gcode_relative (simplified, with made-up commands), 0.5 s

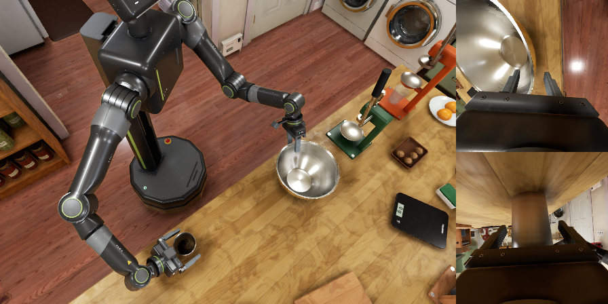R 395 -538 919, 45 75 -48, -86 52 0, 110. L 687 -26 972, 29 -27 -92, -56 73 -39, 50. Camera 540 -701 1984, -9 48 -87, 95 29 6

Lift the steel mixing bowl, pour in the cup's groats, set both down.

T1 G91 G1 X0.0 Y0.6 Z0.1 A0.1 B0.1 C0.0 S41.6
T2 G91 G1 X0.5 Y0.6 Z-0.1 A0.1 B0.1 C0.0 S0.0
